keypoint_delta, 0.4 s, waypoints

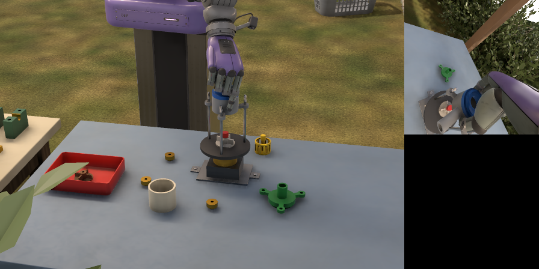R 42 566 1228, -17 99 -2, 27 3 -96, 29, tips 13 10 123, 16 77 123, 7 32 70, -8 28 64, -17 31 57. Base. Camera 1561, -1 47 88, 100 2 0

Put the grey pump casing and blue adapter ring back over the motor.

R500510500504501486496500514t501524495i502476496m500500500r500500499l501500501 B500500500
